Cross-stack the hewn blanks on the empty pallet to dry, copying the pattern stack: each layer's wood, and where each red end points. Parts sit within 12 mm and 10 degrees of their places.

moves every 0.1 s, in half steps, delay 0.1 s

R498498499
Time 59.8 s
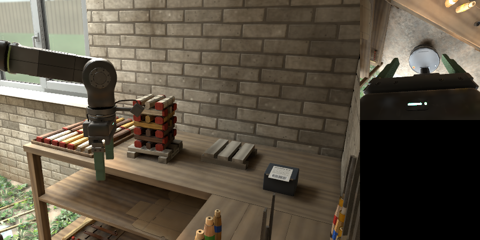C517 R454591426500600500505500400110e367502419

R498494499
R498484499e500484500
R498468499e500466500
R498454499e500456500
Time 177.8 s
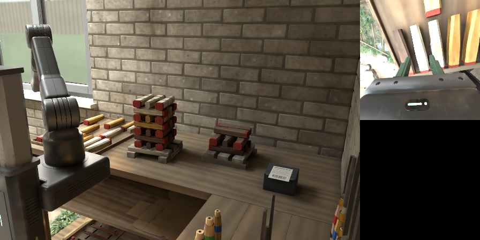C517 R327639658503600502584499446047e346518592

R452524507498490504500
R477510502499494502500
R494502499
hold
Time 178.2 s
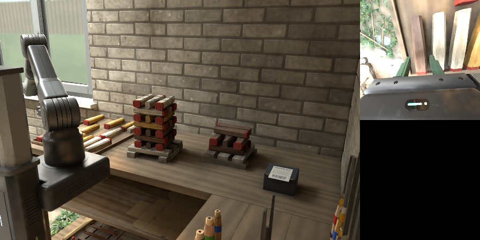C517 R315645660501600500588499453047e340526594

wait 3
R503498499
R505498498
hold
hold
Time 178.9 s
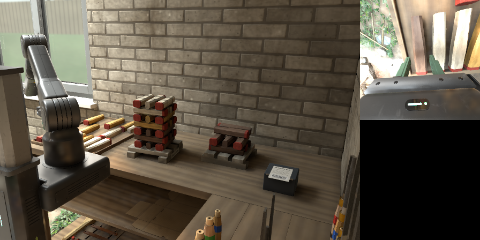C517 R316645660500600500588499453047e340526595

hold
R501516498
R501534498
R501544498
R501542498
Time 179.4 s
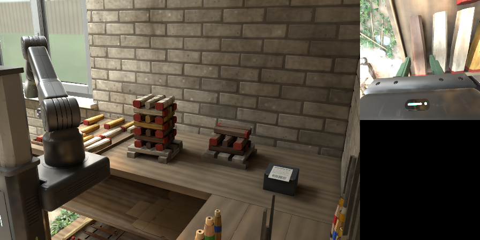C517 R316649660501600500588499453047e340528596

R501530498
R501518498
hold
hold
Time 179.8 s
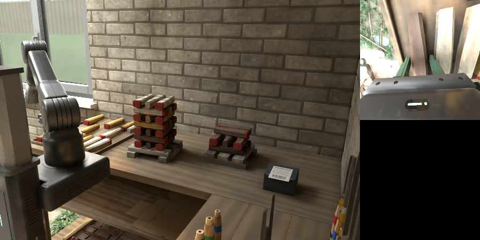C517 R316657660501600500588499453047e338533598

R501498498502500501479
hold
hold
hold
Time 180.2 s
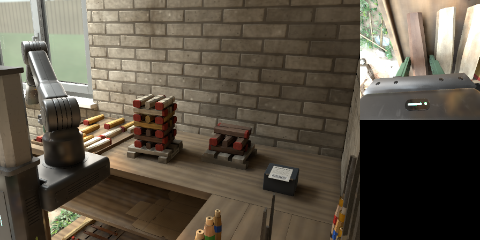C517 R316657660500600500588500453044e338533598

hold
hold
R501476498
R501454498
R506428496500502500500
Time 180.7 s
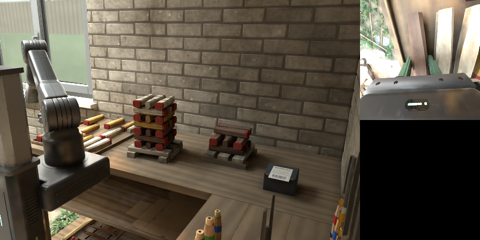C517 R316654661500600500588500453039e338532597

R515416487500506500500
R537416469500512500500
R562428450500518500500
R581442440500520500500
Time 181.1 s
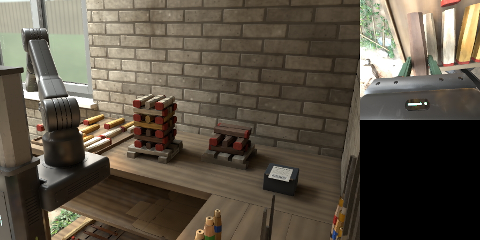C517 R321637656500600500585500447039e344519591

R591454433498518499500
R594462431498518499500
R595466429500520500500
R596470427500520500500
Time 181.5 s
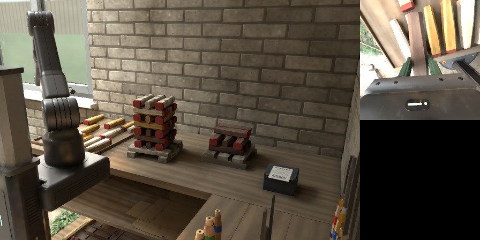C517 R341628642500600500576500435039e355503582

R596470427498520499500
R596470427498518499500
R596472427501518498500
R596472427501520498500
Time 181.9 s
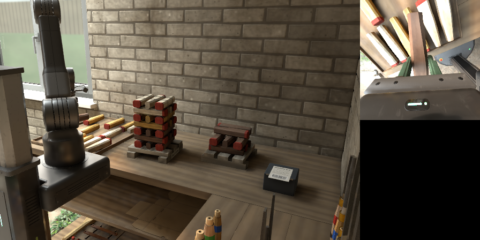C517 R362622626500600500566500425039e368491571

R597472430498520499500
R597472430498520499500
R597474430500520500500
R597472430500518500500
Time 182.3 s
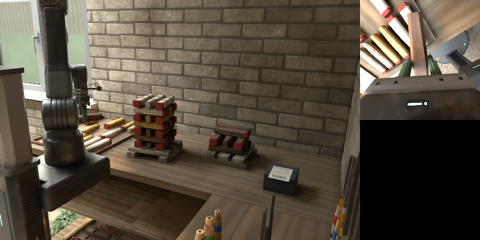C517 R383616611500600500554500416039e380482559

R599472430499518497500
R599474430499520497500
R600474433498520499500
R602472437498518499500
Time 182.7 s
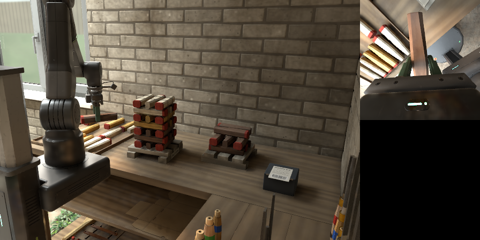C517 R405610596500600500541500409039e390477545

R607474441499518497500
R610476449501520498500
R612478457500520500500
R618480464498518499500
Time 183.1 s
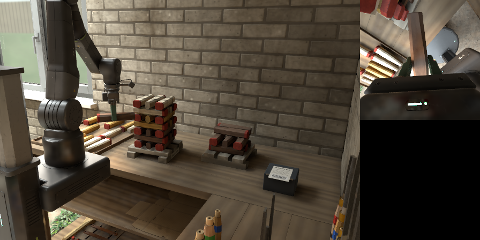C517 R428605583499600501527501404039e397474535

R621484471499518497500
R622488478499520497500
R622492482499520497500
R624494488499518497500
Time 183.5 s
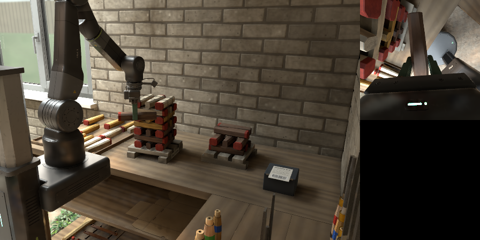C517 R454602577499600501512501401039e404475536

R625496490498518499500
R627498496498520499500
R627502500499520497500
R623508507499518497500
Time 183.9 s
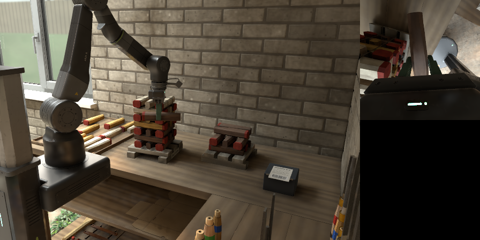C517 R481602575499600500497500400039e419479542

R623514513501518498500
R622518520501520498500
R619522525500520500500
R616526531500518500500
